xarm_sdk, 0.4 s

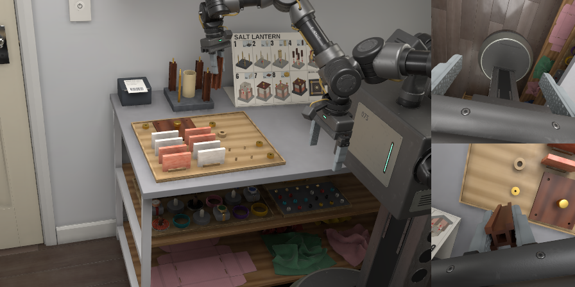R 396 -598 227, -12 24 -96, 87 49 1, 25. L 370 112 307, 0 0 -100, 0 -100 0, 110. Base. Camera 1037 1042 982, -32 -79 -52, -94 33 8
right.set_servo_cartesian([395.9, -597.6, 227.1, 179.3, -15.6, 119.6])
right.set_gripper_position(196)
left.set_servo_cartesian([369.5, 112.5, 307.2, 179.9, 0.0, 0.1])
left.set_gripper_position(850)
base.move(0.0, 0.0, 0.0)

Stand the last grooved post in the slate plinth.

right.set_servo_cartesian([417.6, -704.8, 258.7, 180.0, -14.7, 95.9])
right.set_gripper_position(127)
left.set_servo_cartesian([370.0, 112.1, 307.2, 179.9, 0.0, 0.1])
base.move(-0.2, 0.0, 0.0)
